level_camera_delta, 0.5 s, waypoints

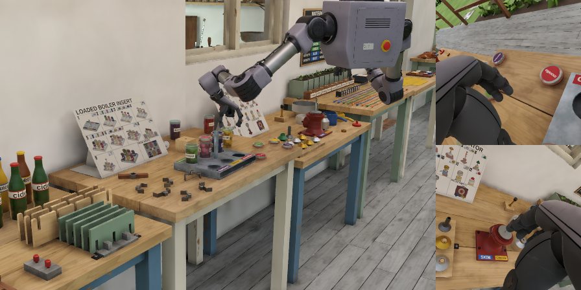R 667 392 2722, -3 100 6, -43 -6 90, 96, tips 15 -12 123, 26 105 124, 5 106 125, -16 106 122, -40 102 103. L 63 557 2284, -1 100 1, -92 -1 -38, 71, tips 15 -4 124, 24 -90 125, 5 -90 125, -11 -40 66, -27 -38 59. Base. Camera 709, 0 28 96, 100 -2 0

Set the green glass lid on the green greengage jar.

R500500500t500500500 L632565643499470499499t500500500i500500500m500500500r500500500l500500500 B500500500
